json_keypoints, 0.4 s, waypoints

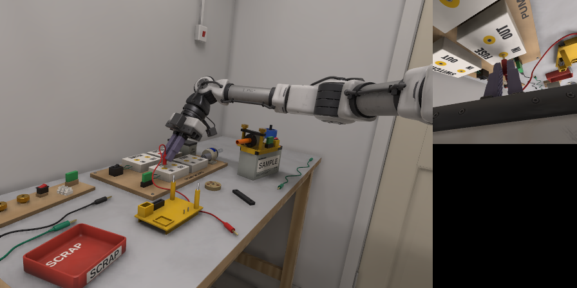R 851 -193 853, 15 56 -82, -97 26 0, 9. Base. Camera 377 411 1079, 46 -86 -23, -86 -49 10
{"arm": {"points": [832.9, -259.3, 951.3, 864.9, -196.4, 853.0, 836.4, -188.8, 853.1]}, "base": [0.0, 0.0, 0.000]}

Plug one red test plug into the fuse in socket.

{"arm": {"points": [833.2, -258.7, 948.6, 860.5, -194.8, 850.2, 841.1, -189.6, 850.3]}, "base": [-0.1, 0.3, 0.000]}
